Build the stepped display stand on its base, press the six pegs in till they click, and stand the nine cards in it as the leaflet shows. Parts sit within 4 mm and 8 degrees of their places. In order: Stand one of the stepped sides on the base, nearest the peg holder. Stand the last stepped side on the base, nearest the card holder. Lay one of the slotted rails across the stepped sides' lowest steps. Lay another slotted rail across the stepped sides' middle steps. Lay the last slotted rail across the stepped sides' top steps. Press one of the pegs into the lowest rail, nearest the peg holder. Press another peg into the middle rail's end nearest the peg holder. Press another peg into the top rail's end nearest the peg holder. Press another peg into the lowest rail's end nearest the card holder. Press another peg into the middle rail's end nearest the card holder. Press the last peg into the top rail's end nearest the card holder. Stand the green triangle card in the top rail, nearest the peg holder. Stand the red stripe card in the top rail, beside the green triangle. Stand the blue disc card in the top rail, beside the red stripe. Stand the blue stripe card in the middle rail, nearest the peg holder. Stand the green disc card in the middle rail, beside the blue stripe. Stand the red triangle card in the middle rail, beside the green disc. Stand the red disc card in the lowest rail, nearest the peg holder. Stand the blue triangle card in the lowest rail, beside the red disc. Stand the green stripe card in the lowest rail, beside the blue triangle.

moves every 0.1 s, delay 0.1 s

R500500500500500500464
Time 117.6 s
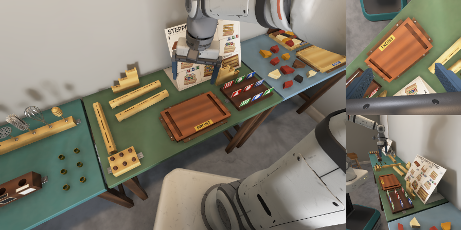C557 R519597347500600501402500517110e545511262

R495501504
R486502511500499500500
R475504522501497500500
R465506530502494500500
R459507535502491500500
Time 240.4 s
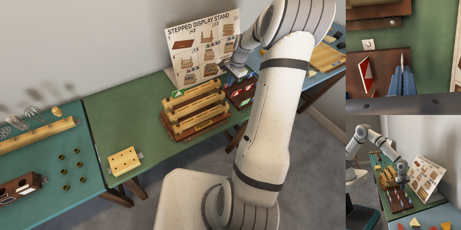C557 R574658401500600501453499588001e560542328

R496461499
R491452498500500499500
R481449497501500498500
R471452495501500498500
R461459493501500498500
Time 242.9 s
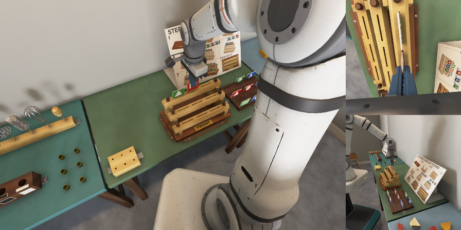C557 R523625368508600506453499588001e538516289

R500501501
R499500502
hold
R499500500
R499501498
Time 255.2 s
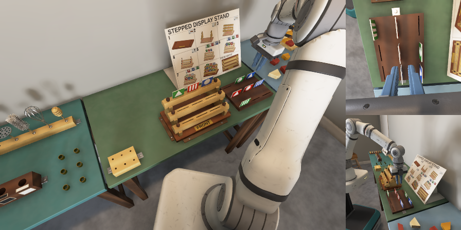C557 R599628398499600501453499588016e569534317

R534540511
R525546508
R513547505
R506542503
R502532501
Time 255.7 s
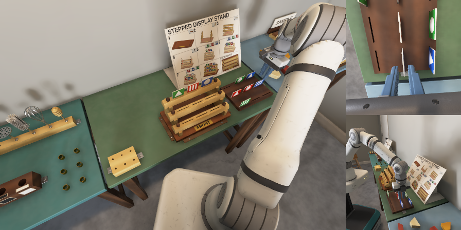C557 R614646403499600501453499588016e580548328

R501521500
R499511499
hold
hold
hold
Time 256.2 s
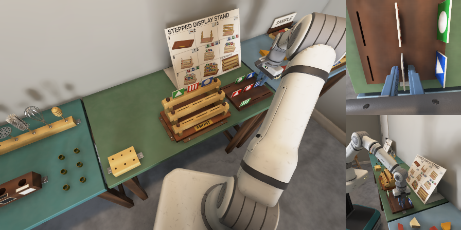C557 R615658404500600501453499588016e581553331

R500500500500500500484
hold
hold
hold
R500498500
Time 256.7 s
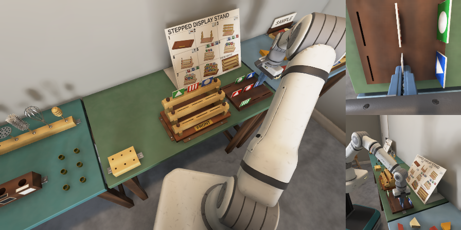C557 R615658404500600501453499588002e581553331

R500489500
R499477499
R495463495
R488455490
R478455482
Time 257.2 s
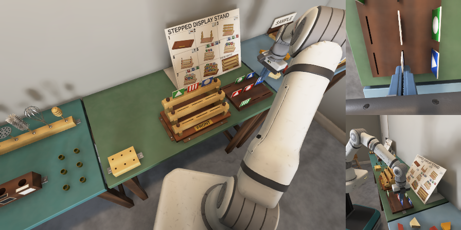C557 R614647402500600501453499588001e579548328

R469462475501500499500
R462474469
R458482465500500499500
R456489464500500499500
R455493464500500498500
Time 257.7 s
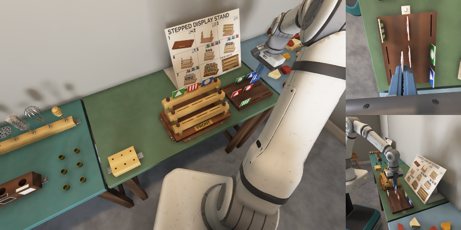C557 R596632388502600503453499588001e568530312

R454495465
R453495468500500499500
R451495470
R450495471501500499500
R449495473
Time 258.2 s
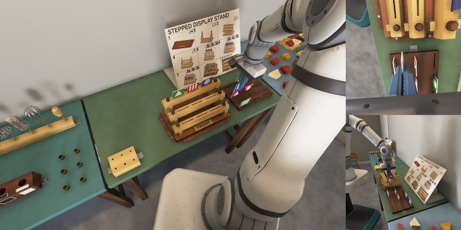C557 R572630371504600503453499588001e555519296

R448495475500500499500
R447495478500500499500
R446495481500500499500
R445495483500500499500
R445496484
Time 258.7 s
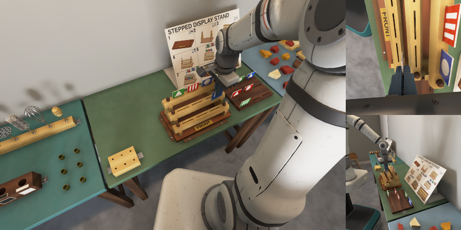C557 R548628360507600505453499588001e546514283

R444497485501500500500
R445499485501500500500
R450503487500500500500
R458508490
R473513494
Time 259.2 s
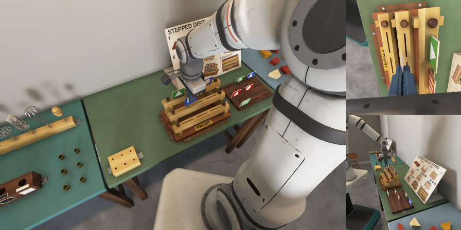C557 R518628351509599506453499588001e539513278

R487515497
R497510500
R500504501500500500500
hold
hold
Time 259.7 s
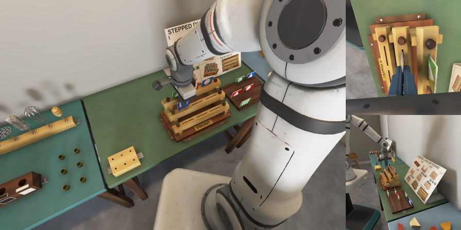C557 R513632350508599505453499588001e536514281

R500500500
R500502500
R500505499
R501505500
R500503501
hold
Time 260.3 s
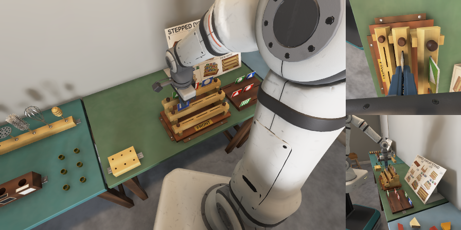C557 R513634350508600505453499588001e536515282

R499501502
hold
R499502500
R500501498
R500503498499500502500
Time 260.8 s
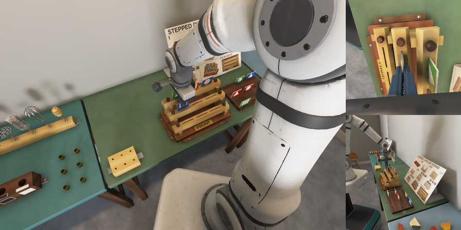C557 R513634350508600505453499588001e535515283

R501504500499500504500
R501505501498500505500
R501505501498500505500
R501505501497500505500
R502504501
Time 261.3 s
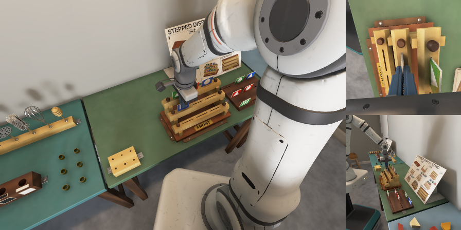C557 R513636350502600503453499588001e536515285

R501502501499500502500
hold
hold
R500500500500500500515
hold
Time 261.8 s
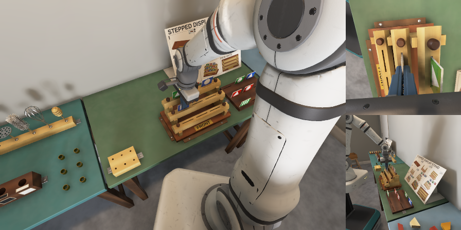C557 R513638351499600501453499588001e536516286

hold
hold
hold
hold
R500489500
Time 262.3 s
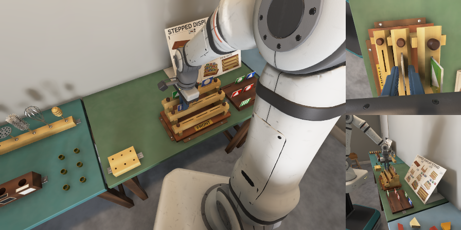C557 R513638351499600501453499588016e536516286

R502479501
R516475506
R531479512
R544487519
R550495521
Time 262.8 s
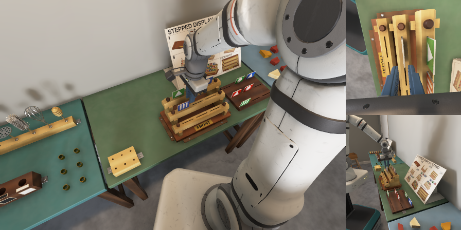C557 R522628354498600501453498588016e540514281

R553501522
R553504523
R552505525
R551506527
R549506531
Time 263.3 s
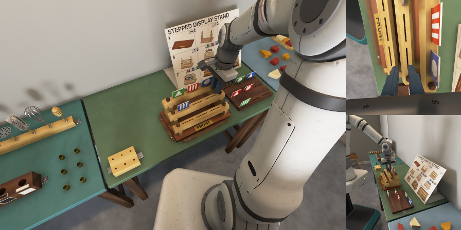C557 R548629366498600501453499588016e546516289

R547505534
R544505538
R541506540
R538507542
R537508543
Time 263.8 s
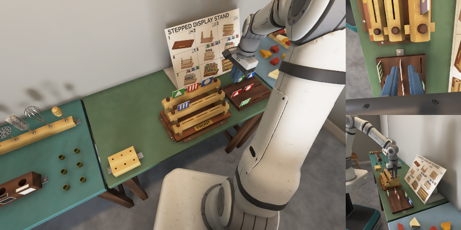C557 R569631383499600501453499588016e555524305

R535512544
R534518542501500499500
R529529537
R524537530
R514543520
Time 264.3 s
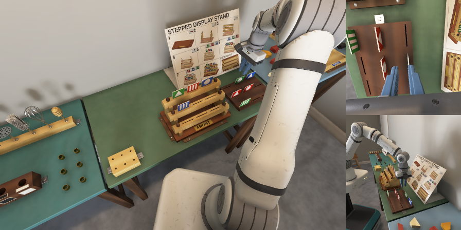C557 R587639404499600501453499588016e565539324

R507542510
R502533502
R500522500
R499511500
hold
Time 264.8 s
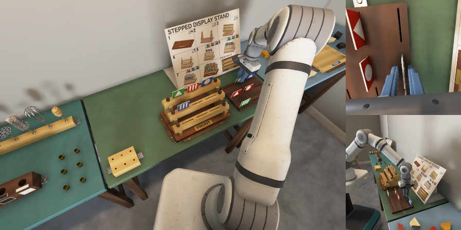C557 R591658409500600501453499588016e569550333

hold
hold
hold
R500500499500500500484
hold
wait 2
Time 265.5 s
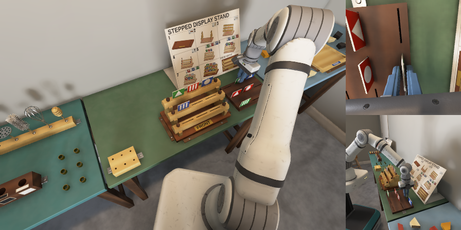C557 R591658409500600501453499588011e569550333

hold
hold
R500498500
R500490500
R500479500
R498465497
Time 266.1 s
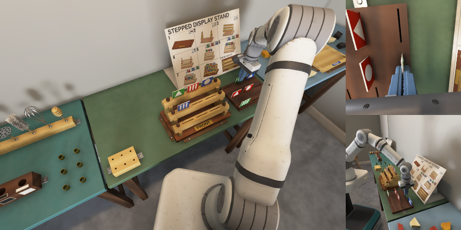C557 R591657409500600501453499588001e569549333

R495456493
R489452484500500499500
R484456476501500498500
R478465467
R474474461500500499500
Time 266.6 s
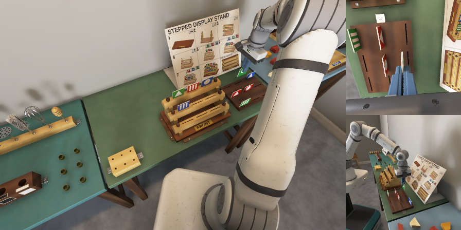C557 R586634402501600503453498588001e564537322

R472483458500500498500
R470490456
R466494457501500498500
R463496460
R459496464500500499500
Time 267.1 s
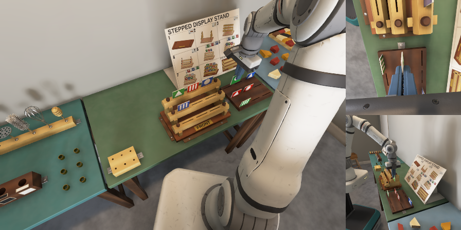C557 R572628382504600504453499588001e555522302

R456496469500500499500
R453496474500500498500
R451497477500500498500
R449499479
R450501481501500499500
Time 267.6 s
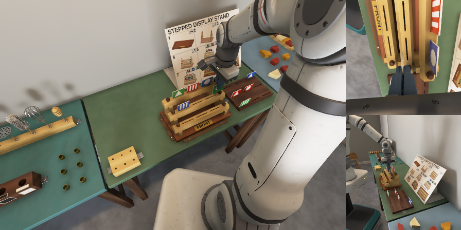C557 R547626366508600505453499588001e546516287

R456506483
R464510486
R478514491
R490514496
R498509499
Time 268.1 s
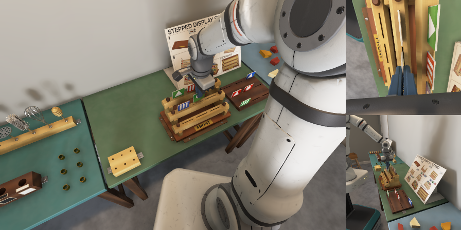C557 R529631358509599506453499588001e540515284

hold
R500500500
hold
R500501500
R500503500
R500505499
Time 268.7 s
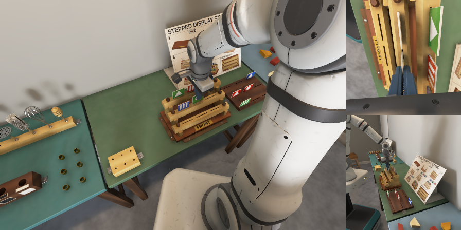C557 R528632358508599506453499588001e540515285

R500505499
R499503500
R499501502
R499501503
R499501502
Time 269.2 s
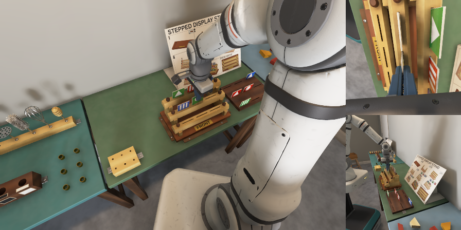C557 R528634359508599506453499588001e539515286

R499501499
R500501498
R500503498499500502500
R501504500498500504500
R501505501498500504500
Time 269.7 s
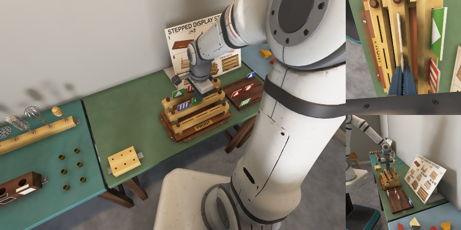C557 R528635358507600505453499588001e539516287

R502505501498500504500
R502505501497500505500
R501504501498500504500
R500502501499500502500
hold
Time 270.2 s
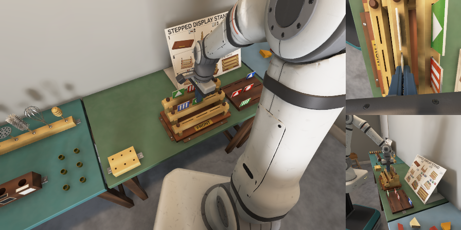C557 R529637359500600501453499588001e540517290

hold
hold
R500500500500500500515
hold
hold
hold
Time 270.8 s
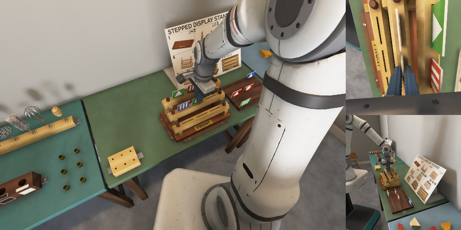C557 R529637359499600501453499588010e541517291

hold
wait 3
R500490500
R502480501
R514475507
R528479514
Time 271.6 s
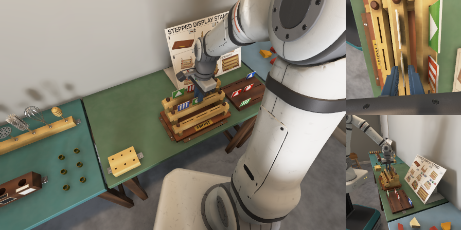C557 R529635359499600501453499588016e541516288

R541489521
R547499524
R549505525
R550507525
R549508525
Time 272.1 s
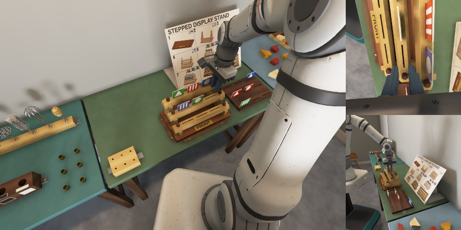C557 R549629369499600500453499588016e547517293

R549510525
R548516524
R545523523
R538533520
R529540515
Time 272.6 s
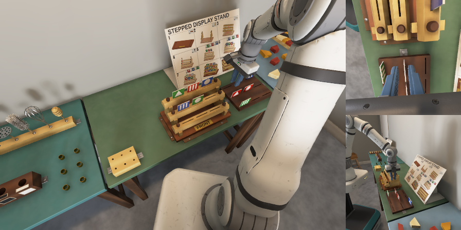C557 R571634380499600500453499588016e557525307

R518543509
R508541504
R502532501
R500522500
R500510500
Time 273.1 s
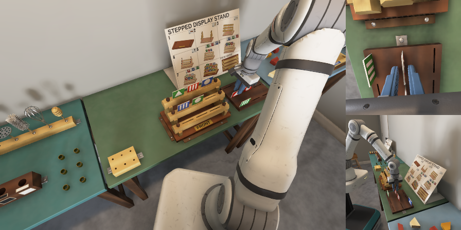C557 R582656386500600500453500588016e564535320

hold
hold
hold
R500500500500500500484
hold
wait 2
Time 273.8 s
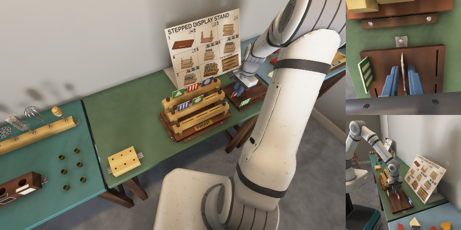C557 R582658386500600501453499588016e564536321

hold
hold
R500498500
R500490500
R499480499
R498467499
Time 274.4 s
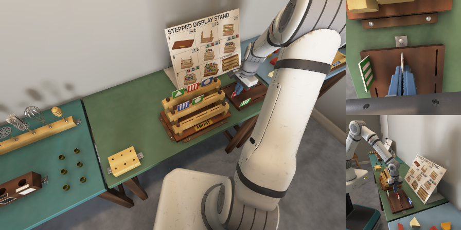C557 R582658386500600501453499588001e564535320

R496457498501500499500
R491451495501500498500
R484452491501500498500
R474460487501500497500
R466469483501500497500
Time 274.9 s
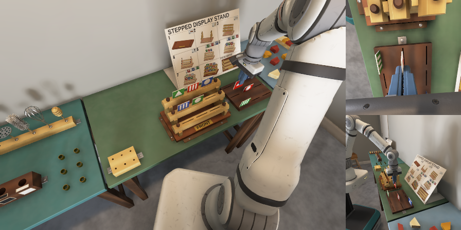C557 R579638385502600502453499588001e559526308

R459480478501500498500
R456489476501500498500
R454495476501500498500
R454499477501500498500
R460505480501500498500
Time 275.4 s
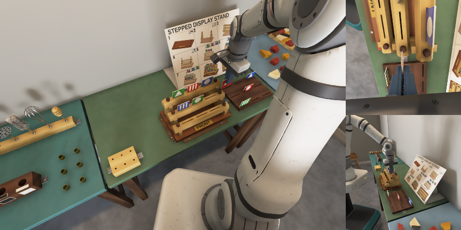C557 R558626373507600505453499588001e549518293

R468510484
R481514491
R493514496
R499510499
R500504500
